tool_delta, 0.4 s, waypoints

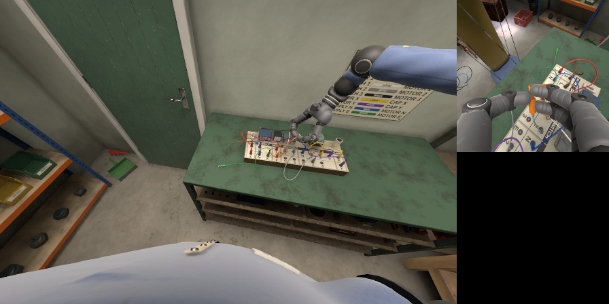R 309 516 487, -52 81 -26, -39 5 92, 1, tips 0 -14 159, 15 4 160, -15 14 160. Base. Camera 754, 0 79 62, 100 1 0

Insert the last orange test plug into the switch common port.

R479498504464537541499t500505497i500496498m500494497 B500500500
